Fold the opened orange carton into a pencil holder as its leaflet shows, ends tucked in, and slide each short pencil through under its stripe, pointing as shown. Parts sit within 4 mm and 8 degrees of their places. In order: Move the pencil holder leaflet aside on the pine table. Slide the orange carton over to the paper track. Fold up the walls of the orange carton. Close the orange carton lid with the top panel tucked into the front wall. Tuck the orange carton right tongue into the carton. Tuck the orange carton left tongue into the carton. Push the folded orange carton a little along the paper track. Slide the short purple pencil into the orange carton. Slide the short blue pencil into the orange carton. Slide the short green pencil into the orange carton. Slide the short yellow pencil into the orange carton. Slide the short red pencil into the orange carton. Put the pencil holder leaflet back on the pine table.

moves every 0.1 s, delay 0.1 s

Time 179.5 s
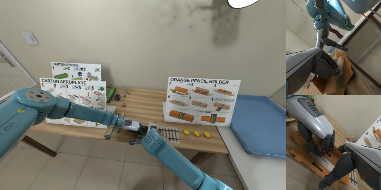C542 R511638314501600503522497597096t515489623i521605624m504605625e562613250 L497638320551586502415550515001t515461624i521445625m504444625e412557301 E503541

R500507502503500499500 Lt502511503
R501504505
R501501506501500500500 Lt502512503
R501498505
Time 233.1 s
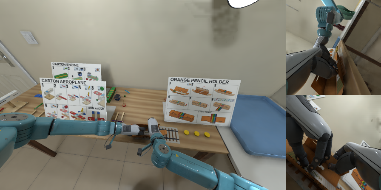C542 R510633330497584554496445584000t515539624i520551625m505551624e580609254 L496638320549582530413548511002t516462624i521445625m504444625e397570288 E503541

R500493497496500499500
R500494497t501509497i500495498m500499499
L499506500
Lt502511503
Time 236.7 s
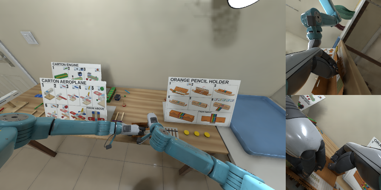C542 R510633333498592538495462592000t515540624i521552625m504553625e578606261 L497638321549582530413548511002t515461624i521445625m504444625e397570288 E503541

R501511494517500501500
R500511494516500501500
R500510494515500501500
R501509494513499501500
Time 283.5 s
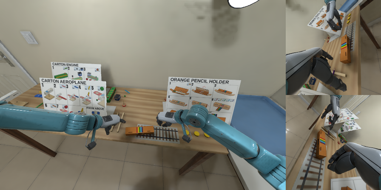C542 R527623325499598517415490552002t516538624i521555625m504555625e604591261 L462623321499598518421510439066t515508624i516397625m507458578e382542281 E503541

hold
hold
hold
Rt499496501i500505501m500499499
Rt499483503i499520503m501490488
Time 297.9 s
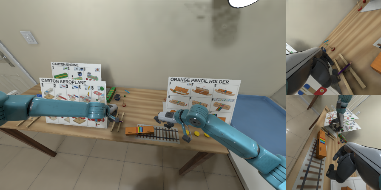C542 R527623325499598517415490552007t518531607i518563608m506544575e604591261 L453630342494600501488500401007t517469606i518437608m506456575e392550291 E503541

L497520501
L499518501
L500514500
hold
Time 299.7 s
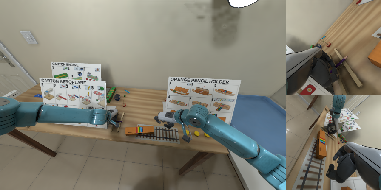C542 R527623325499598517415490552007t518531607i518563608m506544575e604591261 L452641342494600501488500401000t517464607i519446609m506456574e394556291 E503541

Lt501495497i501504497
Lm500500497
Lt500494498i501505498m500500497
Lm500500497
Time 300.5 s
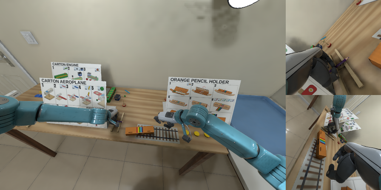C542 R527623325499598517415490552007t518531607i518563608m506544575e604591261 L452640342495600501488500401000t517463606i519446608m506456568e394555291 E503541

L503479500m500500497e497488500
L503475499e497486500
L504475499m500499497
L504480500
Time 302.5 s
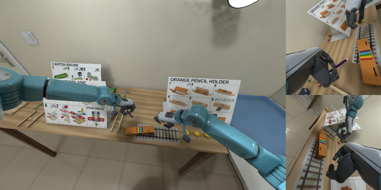C542 R527623325499598517415490552007t518531607i518563608m506544575e603591261 L479623345502600496421499438000t518463606i520447608m506455563e405538299 E503541

L529508504496529498500
L529517504497528498500
L528525503497524498500
L522528502498519499500
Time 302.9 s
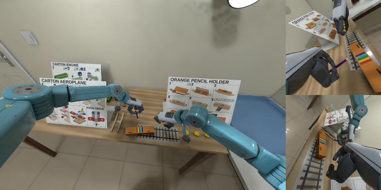C542 R527624325499598517415490552007t518531607i518563608m506544575e603591261 L491627347502600490404499472000t518463606i520447608m506455563e414553302 E503541

L516524502499515499500
L510516502500510499500
L505509501500505500500
L502504501
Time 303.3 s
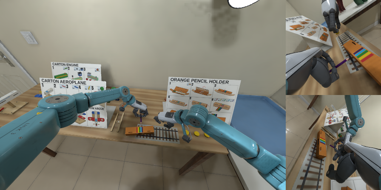C542 R527624325499598517415490552007t518531607i518563608m506544575e603591261 L497636347501599488400500491000t518463606i520447608m506455563e429564303 E503541

hold
hold
R493503500503494498500 L500502500
R486506501506487496500 L500504500501500500500
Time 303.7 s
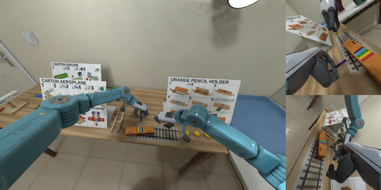C542 R527624325499598518415490551007t518531607i518563608m506544575e603591261 L497637347501599488400500492000t518463606i520447608m506455563e430565303 E503541

R478510501509480494500 L500505500501499500500
R473512501511476493500 L500505500501499500500
R472513501512474492500 L500505500501499500500
R473512501512475493500 L500505499502499500500
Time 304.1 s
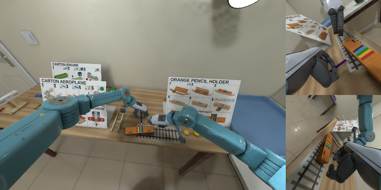C542 R517628326500595531403493522007t518531607i518563608m506544575e599591265 L497639347501599489400500491000t518463606i520447608m506455563e430566303 E503541

R479511500509480494500 L500505498
R486510500506486496500 L500504498501499500500
R493513500503492498500 L500502498
R497514500 L500501497
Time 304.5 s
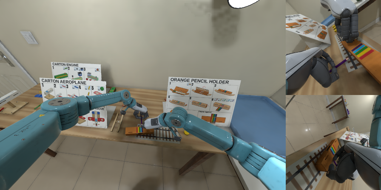C542 R510632326498591542400500496007t518531607i518563608m506544575e594591270 L498641347501600491401500489000t518463606i520447608m506455563e429567302 E503541

R499509500 L500501496
R500503500 L500500495
L500500493
L501500490e492493501
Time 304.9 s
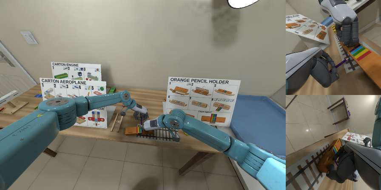C542 R509635327497591542400500494007t518531606i518563608m506544575e593592270 L497641345501600491401500489000t518463606i520447608m506455563e428567302 E503541

L501500488e492493501
L501500488
L500500487
L500500487t502495497i500505497
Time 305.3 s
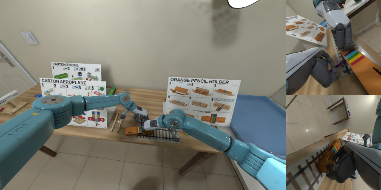C542 R509635327497591542400500495007t518531606i518563608m506544575e593592270 L498641340501600491401500489000t518463606i520447608m506455563e424565302 E503541

L501500487
L502500488
L501500488
L501500488
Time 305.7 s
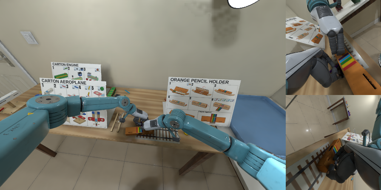C542 R509635327497591542400500494007t518531606i518563607m506544575e593592270 L498641335501600491401500489000t518464606i519447608m506455563e421564302 E503541

L501500492
L500500497
hold
Ri499501501
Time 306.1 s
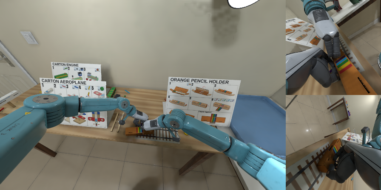C542 R509635327497591542400500494007t517531606i518563607m506544575e593592270 L498641332501600491401500489000t518464606i519447608m506455563e419563302 E503541

hold
Lt500497499i500502499
Lt500501500i500501500
Ri499502501 Li500499500
Lt500502500i500498500
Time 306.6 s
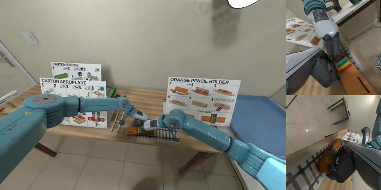C542 R509635327497591542400500494007t517531606i518563607m506544575e593592270 L498641332501600491401500489000t518464606i519447608m506455563e419563302 E503541

Lt500503500i499497500
Lt500504500i499495500m500500501
Li499493500m500500502
Lt500501500m500502507
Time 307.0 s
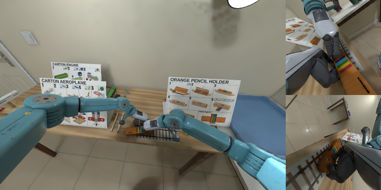C542 R509635327497591542400500494007t517531606i518563607m506544575e593592270 L498641332501600491401500489004t518468606i518443608m506455563e419563302 E503541

Lm500501509
Lm500501507
L500501508m500499505
L499502522m500500502
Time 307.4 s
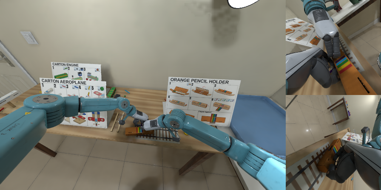C542 R509635327497591542400500494007t517531606i518563607m506544575e593592270 L498641332501600491401500489006t518468606i518438608m506457572e419563302 E503541

L494503525t499500500m500500502
L487503515m500500501
Ri500502502 L485503504
Rt501500500 L491501497
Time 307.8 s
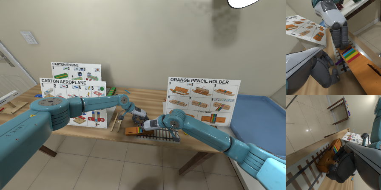C542 R509635326497591542400500494007t517531606i518563607m506544575e593592270 L495642340501600491401500489006t517468606i518438608m506457574e422566301 E503541

L498500494e495495501
Ri499502502 L500500495
Rt499500500 L500500496
L500500495
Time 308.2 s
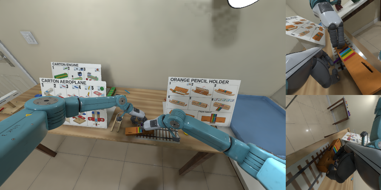C542 R509635326497591542400500494007t518531606i518563608m506544575e593592270 L494642338501600491401500489006t517468606i518438608m506457574e419565301 E503541

L501500496
hold
R501498500 L500498502
R501492500i499502501 L500494506
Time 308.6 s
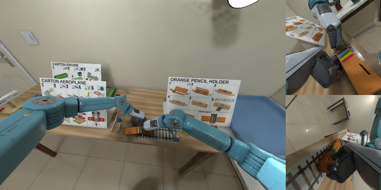C542 R509635326497591542400500494007t517531606i518563608m506544575e593592270 L494642337501600491401500489006t517468606i518438608m506457574e419564301 E503541

R500484501 L500487508
R500477500i500499499 L500478507
R500479500 L499478505
R500487500i500498499 L500486502
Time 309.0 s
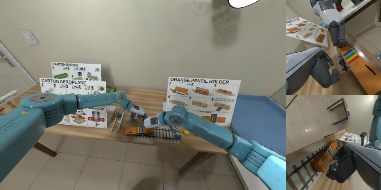C542 R509628326498591542400500495008t517531606i517564609m506544575e594590272 L494635340501600491401500489006t517468606i518438608m506457574e418562302 E503541

R500494500 L500494500
hold
hold
hold
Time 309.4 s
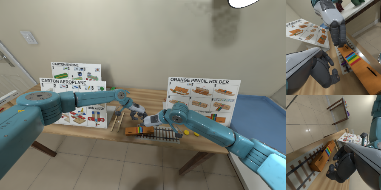C542 R509625326498591542400500495007t517531606i518563608m506544575e594589273 L494633340501600491401500489006t517468606i518438608m506457574e418560302 E503541

R508492499499506501500 L499490499500498500500
R519484498497512501500 L498479496501495500500e488481500
R532478495494518502500 L497466493502493499500e481470499
R539477493493522503500 L496462490502491498500e479467497
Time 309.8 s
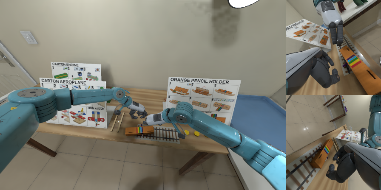C542 R514621326501592539400499506007t517531606i518563608m506544575e597588271 L493627339501600492401500485006t517468606i518438608m506457574e415556302 E503541

R539484492494521504500 L495471488502488498500e478468494
R535492491495518504500 L495483486503485498500e484465494
R532497491496517503500 L494491485503484497500
R533497491496517503500 L494492484503484497500e488475493
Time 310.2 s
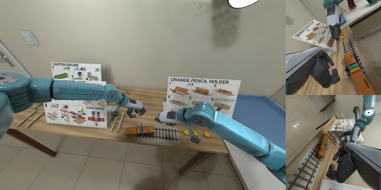C542 R530616322506595531406495534007t517531606i518563608m506544575e607585263 L491617334505600497406504467006t517468606i518438608m506457574e407542300 E503541

R536498490496517504500 L494495482503484497500e483498491
R538499489496518504500 L495496483503484497500e477519488
R541499488495519504500 L494496485504483498500
R550499486495522506500 L494492487504484498500
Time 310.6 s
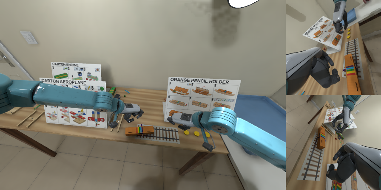C542 R545615317507597523418493557007t517531606i518563608m506544575e617581252 L489614327509600503416510447006t517468606i518438608m506457574e400540296 E503541

R558498485496526508500 L495489489504486498500
R559497484497527508500 L497492493503491499500
R554496485497527508500
R547496488498525508500
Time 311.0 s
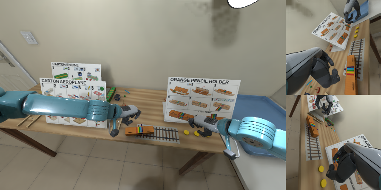C542 R568613310504599516446489583007t517531606i518563608m506544575e630566234 L487611324510599510426514434006t517468606i518438608m506457574e394547293 E503541

R541495489499522507500
R533495491499519506500
R526495493499516505500e498461494
R515497496500510504500
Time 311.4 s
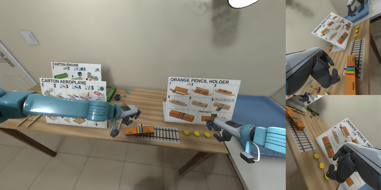C542 R584612306499599513474487596007t517531606i518563608m506544575e634538226 L487611323510599510426514434006t517468606i518438608m506457574e394547292 E503541

R506499498
hold
hold
hold
B501502503
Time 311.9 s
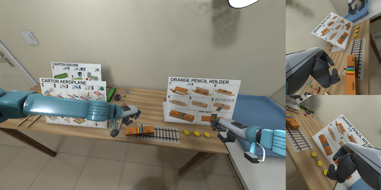C542 R586611305497599514480486597007t517531606i518563608m506544575e634533224 L487611323510599510426514434006t517468606i518438608m506457574e394547292 E503541

B505507513
B511513527
B516521541
B520527552
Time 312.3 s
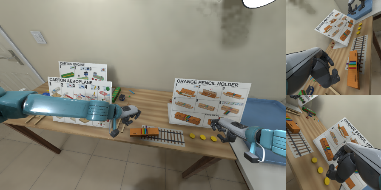C542 R586611305497599514480486597007t517531606i518563608m506544575e635533222 L487611324510599510426514434006t517468606i518438608m506457574e396547293 E503541

L499500500 B524532561
B526536568
B527538572
B527538573
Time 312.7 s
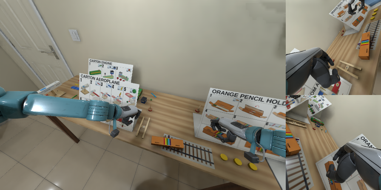C542 R586611305497599514480486597007t517531606i518563608m506544575e636533219 L487611323510599510426514434006t517468606i518438608m506457574e398547293 E503541

B526537570
B524534564
B521529557
B517523547
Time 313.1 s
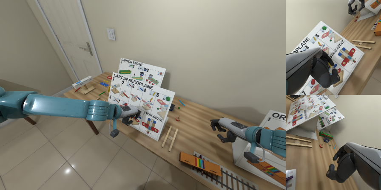C542 R586611305497599514480486597007t517531606i518563608m506544575e636533220 L487611323510599510426514434006t517468606i518438608m506457574e397547293 E503541

B513517534
B508510520
hold
hold
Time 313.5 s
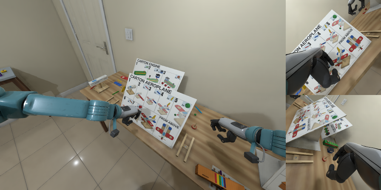C542 R586611305497599514480486597007t517531606i518563608m506544575e634533224 L487611323511599510426514434006t517468606i518438608m506457574e395547292 E503541

R506502509499508500500 B500500500
R511504521498516500500
R516507533497525501500
R522509539497531501500
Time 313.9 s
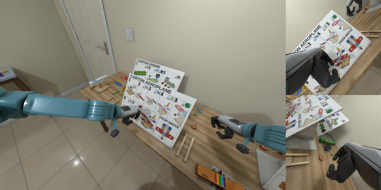C542 R590612310499599512495488599007t517531606i518563608m506544575e634540226 L487611323510599510426514434006t517468606i518438608m506457574e394547292 E503541

R524511543496536501500
R523512546496538501500
R518513546498539502500e465557549
R515514544500539503500
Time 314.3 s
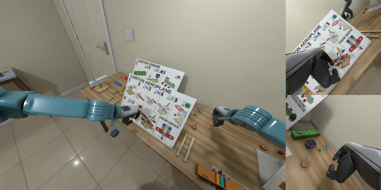C542 R599617328501600506545494589007t517531606i518563608m506544575e627571237 L487611323510599510426514434006t517468606i518438608m506457574e394547292 E503541

R512514542503539504500
R509515540505538505500
R507514537506537505500
R506513534506534505500
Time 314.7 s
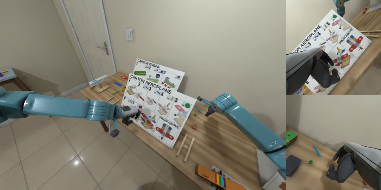C542 R604623345497599510585497553007t517531606i518563608m506544575e611586257 L487611323510599510426514434006t517468606i518438608m506457574e394547292 E503541

R504510527505527503500
R503507519503519502500
R502504511502511501500
R502502505502506500500
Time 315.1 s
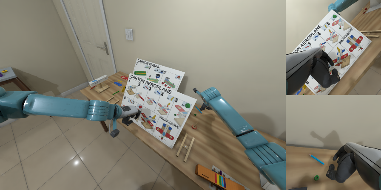C542 R605627355496599516598501521007t517531606i518563608m506544575e598588270 L487611323510599510426514434006t517468606i518438608m506457574e394547292 E503541

R501501502
R500500501
R500500501
hold
hold
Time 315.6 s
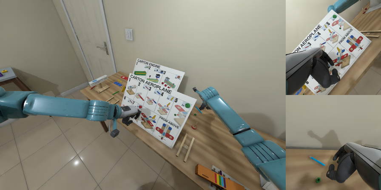C542 R605628356497598517598500517007t517531606i518563608m506544575e596588272 L487611323510599510426514434006t517468606i518438608m506457574e394547292 E503541

hold
R504507505499498501500
R508516510499495502500
R509524510499495503500
R507527507500496502500
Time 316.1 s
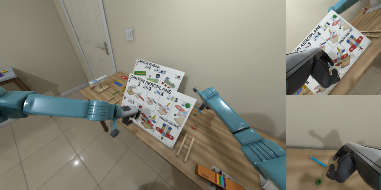C542 R607631358495599516598502520007t517531606i518563608m506544575e595587273 L487611323510599510426514434006t517468606i518438608m506457574e394547292 E503541

R503524504
R501520502
R500517500
R500515499
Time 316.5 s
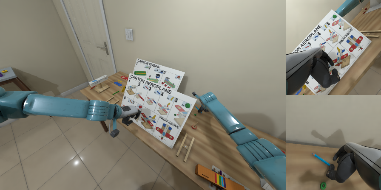C542 R609641361492598516597504524007t517531606i518563608m506544575e593588274 L487611323510599510426514434006t517468606i518438608m506457574e394547292 E503541

R500509500e501500500
Re502498500
hold
hold
